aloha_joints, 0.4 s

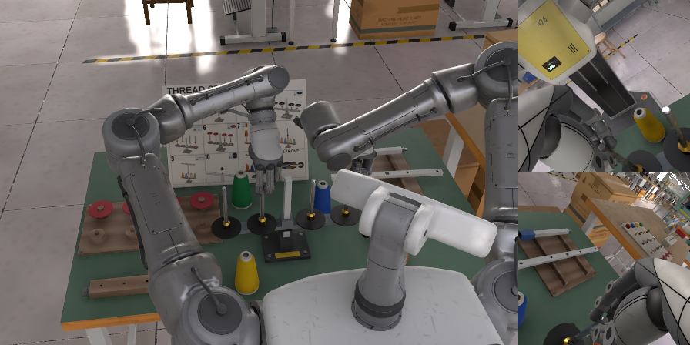R joints 118 45 -101 123 99 -97 160, 554 -112 222, 0 -1 -100, 40 -92 0, 2, tips 17 41 134, 26 60 135, 6 59 134, -11 45 64. L joints 99 44 -78 88 141 -103 -106, 557 98 223, 0 0 -100, 100 10 0, 3, tips 17 -42 133, 26 -61 135, 6 -61 135, -11 -44 65. Torso joints 560. Base. Camera -358 210 1028, 76 -9 -64, -12 -99 -1
[1.728, 0.770, -1.359, 1.536, 2.453, -1.794, -1.846, 0.03, 0.017, -0.042, 0.133, 0.026, -0.061, 0.135, 0.006, -0.061, 0.135, -0.011, -0.044, 0.065, 2.064, 0.782, -1.755, 2.148, 1.727, -1.697, 2.791, 0.02, 0.017, 0.041, 0.134, 0.026, 0.060, 0.135, 0.006, 0.059, 0.134, -0.011, 0.045, 0.064, 0.560, 0.000, 0.000, 0.000]

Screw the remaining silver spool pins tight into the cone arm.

[1.724, 0.921, -1.394, 1.647, 2.501, -1.458, -1.431, 0.17, 0.015, -0.034, 0.134, 0.026, -0.067, 0.135, 0.006, -0.068, 0.136, -0.011, -0.043, 0.071, 2.007, 0.946, -1.750, 2.349, 1.361, -1.529, 2.364, 0.17, 0.016, 0.034, 0.134, 0.025, 0.068, 0.135, 0.006, 0.068, 0.135, -0.011, 0.044, 0.070, 0.560, 0.000, 0.000, 0.000]
